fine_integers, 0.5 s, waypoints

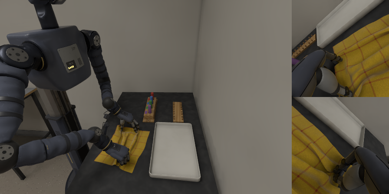R 403 -159 17, 1 -1 -100, 98 20 0, 0, tips 16 30 123, 24 44 123, 6 44 124, -10 43 56, -22 42 51. L 332 66 16, 1 -1 -100, -98 -21 -1, 81, tips 15 0 126, 25 -95 127, 6 -97 126, -10 -41 62, -22 -39 56. Camera 714 -588 685, -31 81 -50, 95 32 -7
40312,-15943,1653,19779,24307,-12,0,1639,3001,12340,2359,4359,12337,602,4397,12401,-994,4274,5606,-2190,4157,5095,33162,6637,1621,24390,-19794,165,8091,1512,-31,12619,2526,-9536,12740,612,-9710,12617,-983,-4061,6196,-2178,-3912,5644

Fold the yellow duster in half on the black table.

42805,-15441,1497,19783,24306,-8,0,1812,5479,11436,1860,3393,11848,475,3375,11734,-1007,4217,5631,-2155,4157,5085,32842,6563,1425,24384,-19784,109,9467,1525,307,12508,2301,-10151,12544,620,-9601,12554,-981,-4057,6471,-2067,-3917,5952
